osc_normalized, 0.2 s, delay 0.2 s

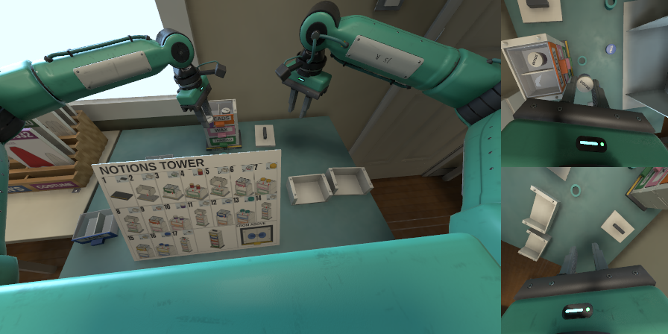R 569 -195 240, 2 1 -100, 74 67 2, 30. L 606 80 196, -6 -18 -98, -95 32 0, 29. Base. Head -6 54. Camera 129 -8 588, 58 -6 -81, -11 -99 0

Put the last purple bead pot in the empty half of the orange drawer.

[-0.178, -0.300, -0.087, -0.004, -0.008, 0.287, 0.46, 0.180, -0.001, 0.024, 0.001, 0.011, 0.156, 0.55, 0.000, 0.000, 0.000, 0.000, 0.000]
